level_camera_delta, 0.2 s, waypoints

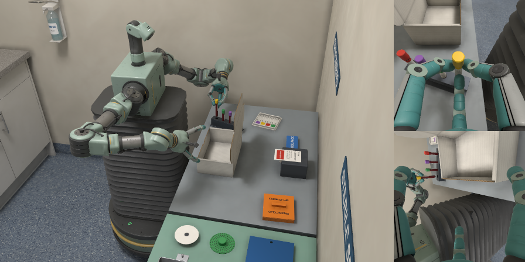R -61 1027 1365, 49 57 66, -60 77 -23, 142, tips 0 -82 147, 71 41 147, -71 41 147. L 58 1070 1740, -22 49 -84, -90 -44 -2, 17, tips 0 12 145, 12 -9 143, -20 -12 146. Base. Camera 1191, -2 58 82, 100 4 0

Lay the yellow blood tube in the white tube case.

R500500500t500500500i500500500 L500494500500500500485t500494497i495506496m500500500
